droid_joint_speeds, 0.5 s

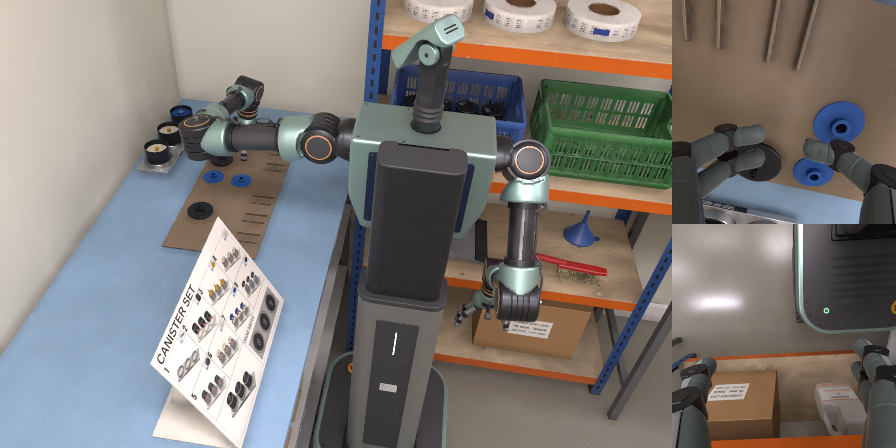R joints -42 5 105 4 -63 -89, 148 -260 579, 1 0 -100, 0 100 0, 126, tips 0 -75 146, 12 74 147, -12 74 147. L joints -7 80 102 72 -86 24, 411 548 916, 2 12 -99, -98 -21 -4, 31, tips 0 25 130, 12 -23 131, -12 -24 131. Torso joints 689. Base. Camera -1170 22 2070, 74 10 -66, 17 -99 3

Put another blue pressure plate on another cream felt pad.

[0.02, 0.00, -0.01, 0.00, -0.02, 0.00, 0.00, 0.000, 0.000, 0.000, 0.000, 0.000, 0.000, 0.000, 0.000, 0.000, 0.09, -0.12, -0.03, -0.09, -0.11, -0.04, 0.75, 0.000, 0.000, 0.000, 0.000, 0.000, 0.000, 0.000, 0.000, 0.000, 0.000, -0.146, -0.006, -0.001]
